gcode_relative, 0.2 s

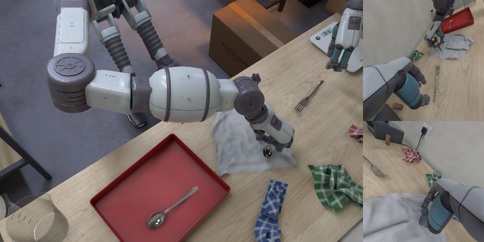R 870 14 879, 0 0 -100, 89 46 0, 0, tips 24 47 133, 28 68 135, 9 55 79. L 780 352 977, 1 0 -100, -71 70 -1, 34, tips 21 -31 153, 29 -85 155, 6 -85 155. Base. Camera 1067 -472 1790, -41 29 -87, 58 81 0

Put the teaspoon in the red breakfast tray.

T1 G91 G1 X0.0 Y0.0 Z2.9
T2 G91 G1 X0.0 Y0.0 Z0.0 A0.0 B0.0 C0.0 S33.7
